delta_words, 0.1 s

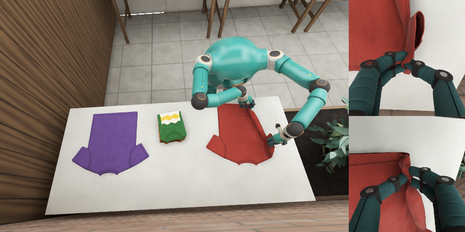R 489 1124 605, 50 86 0, 86 -50 5, 1, tips 0 -7 143, 12 10 146, -12 11 146. L 567 1072 312, -1 100 -2, 100 1 5, 0, tips 0 3 141, 12 -7 144, -12 -7 144. Base. Camera 1963, -3 90 43, 100 4 0

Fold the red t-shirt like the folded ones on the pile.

R left 1 down 1 tipaway 0 close 1t500507496i500492497m500492497 L right 0t500479487i500519490m500519490 B500500500
